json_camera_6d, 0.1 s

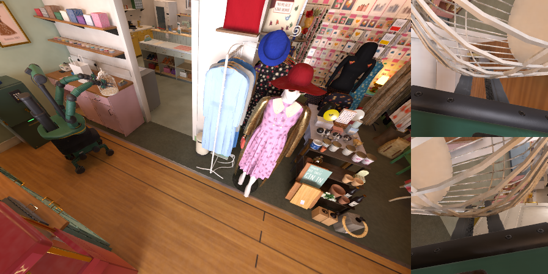R -1339 -744 2140, 43 -17 89, 28 -91 -31, 23. L -1544 -855 2235, 53 -12 84, -37 86 36, 23. Base. Camera 1675, 5 -71 -70
{"right": {"position": [-1.339, -0.744, 2.140], "rotation": [-0.858, -0.384, 0.342, 0.281, -0.907, -0.312], "gripper": 0.023}, "left": {"position": [-1.544, -0.855, 2.235], "rotation": [0.767, 0.495, -0.408, -0.366, 0.860, 0.355], "gripper": 0.023}, "base": [0.000, 0.000, 0.000]}

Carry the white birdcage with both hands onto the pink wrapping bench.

{"right": {"position": [-1.352, -0.752, 2.142], "rotation": [-0.861, -0.388, 0.330, 0.284, -0.903, -0.321], "gripper": 0.022}, "left": {"position": [-1.535, -0.850, 2.226], "rotation": [0.757, 0.491, -0.431, -0.356, 0.863, 0.357], "gripper": 0.022}, "base": [-0.004, 0.007, 0.023]}
